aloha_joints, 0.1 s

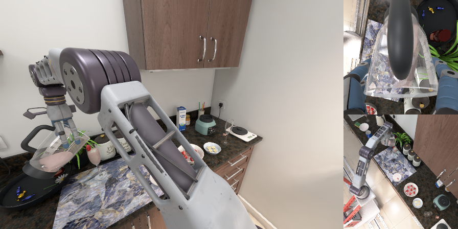R joints -25 41 57 3 82 4, 841 299 313, -3 5 -100, 94 34 -1, 114, tips 18 -63 149, 18 67 148, -18 72 144, -18 -68 146. Torso joints 514. Base. Camera 233 142 611, 78 -48 -40, -52 -85 0
[-0.429, 0.717, 0.994, 0.061, 1.434, 0.075, 0.91, 0.018, -0.063, 0.149, 0.018, 0.067, 0.148, -0.018, 0.072, 0.144, -0.018, -0.068, 0.146, 0.514, 0.000, 0.000, 0.000]

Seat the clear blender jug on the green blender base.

[-0.441, 0.650, 1.037, 0.000, 1.470, 0.140, 0.79, 0.018, -0.020, 0.147, 0.017, -0.008, 0.138, -0.019, 0.033, 0.149, -0.019, -0.022, 0.149, 0.514, 0.000, 0.000, 0.000]
